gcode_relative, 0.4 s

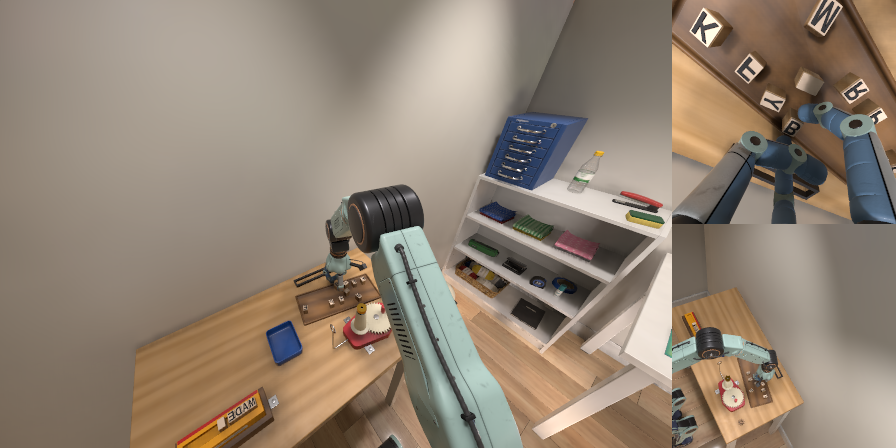R 522 -168 32, 0 0 -100, -8 100 0, 36, tips 0 29 102, 22 12 147, -21 12 147. Base. Camera 48 161 707, 68 -46 -57, -56 -83 0

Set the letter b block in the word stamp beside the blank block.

G91 G1 X0.0 Y0.0 Z0.0 A0.0 B0.0 C0.0 S32.1
M100 (index) -3.7 -1.4 0.5
M100 (middle) 3.8 -1.6 0.3
